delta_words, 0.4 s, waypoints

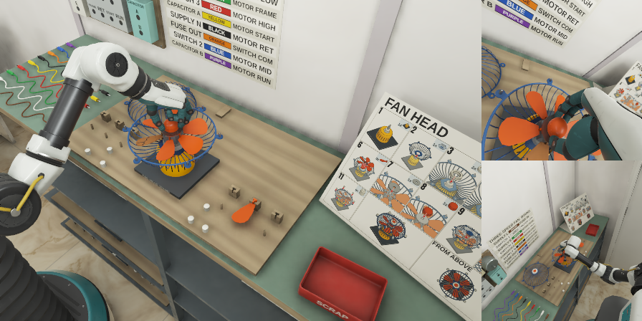R -157 567 659, 0 100 -1, 89 0 46, 26, tips 16 26 124, 24 67 125, 6 66 125, -10 40 62, -21 39 56. Base. Camera 731, 1 72 69, 100 -1 0

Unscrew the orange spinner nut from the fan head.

R up 2 ccw 48 close 15t499517496i499491498m500492497r500501496l500501497 B500500500
